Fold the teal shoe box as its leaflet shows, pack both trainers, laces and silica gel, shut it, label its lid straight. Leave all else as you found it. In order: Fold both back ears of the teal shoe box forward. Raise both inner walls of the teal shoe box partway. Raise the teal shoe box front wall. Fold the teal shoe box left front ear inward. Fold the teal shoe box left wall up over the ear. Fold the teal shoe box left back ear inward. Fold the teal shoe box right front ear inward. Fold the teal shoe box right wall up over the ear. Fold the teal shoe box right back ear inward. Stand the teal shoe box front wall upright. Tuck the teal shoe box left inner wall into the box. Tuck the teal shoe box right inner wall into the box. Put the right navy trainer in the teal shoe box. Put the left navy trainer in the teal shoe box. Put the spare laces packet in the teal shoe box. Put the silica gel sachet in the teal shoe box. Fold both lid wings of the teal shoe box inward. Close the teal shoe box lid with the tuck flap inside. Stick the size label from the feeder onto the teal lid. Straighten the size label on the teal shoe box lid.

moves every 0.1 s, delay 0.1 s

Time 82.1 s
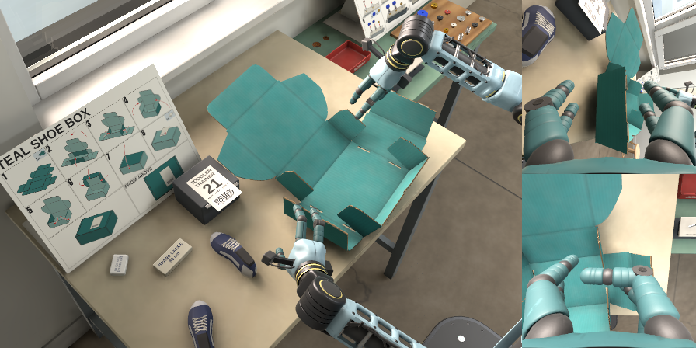C552 R569729492477595521568500574013t518451631i519480595m481518631r481425627e650700455 L519737397488543590531416544093t519554631i519445631m481446631r481555631e593726313

hold
hold
B505496505
B516489515
B529480527
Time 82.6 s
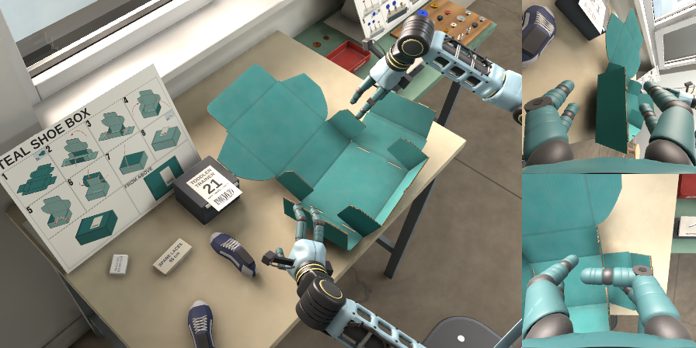C552 R569728492477595521567500574013t518451631i519480595m481518631r481425627e650700456 L519737397488542590531416544093t519554631i519445631m481446631r481555631e593726313

B537475534
L499501505499500500500 B537475534
L500500501 B529480527
B516489515
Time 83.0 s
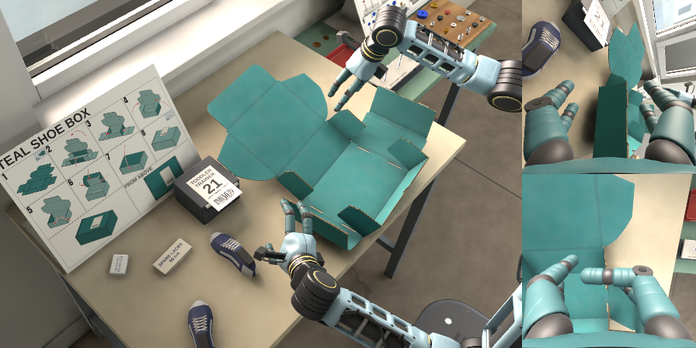C552 R553729501475595518561500579013t518451631i519480595m481518631r481425627e637700470 L512738402480543588527416547093t519554631i519445631m481446631r481555631e593726324

hold
hold
hold
hold
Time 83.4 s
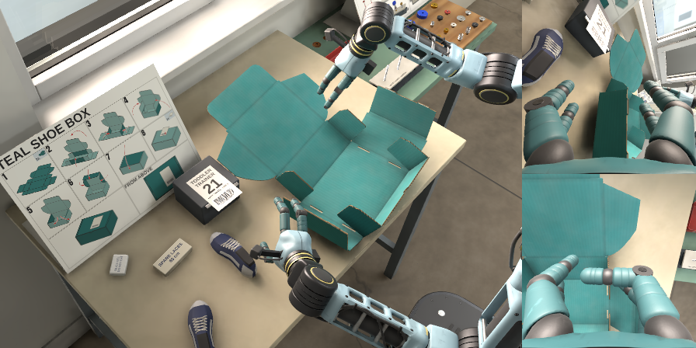C552 R549728501475595518559500581013t518451631i519480595m481518631r481425627e634701474 L511737401477543588526416548093t519554631i519445631m481446631r481555631e594726326

hold
hold
hold
hold
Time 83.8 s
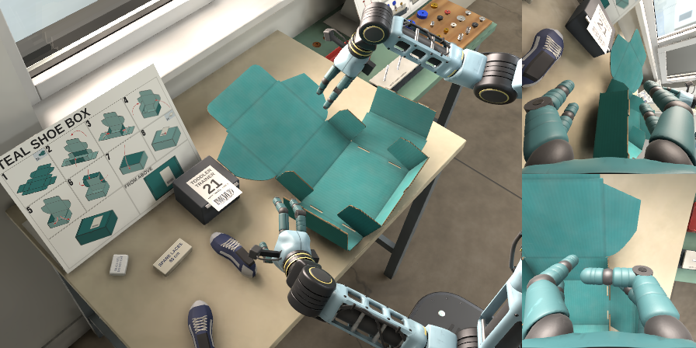C552 R548729502475595518559500581013t518451631i519480595m481518631r481425627e633700474 L510738402477543587526416548093t519554631i519445631m481446631r481555631e593726326

hold
hold
R498505503 L511484516488504500500
R496511504500500501500 L522469530476509501500
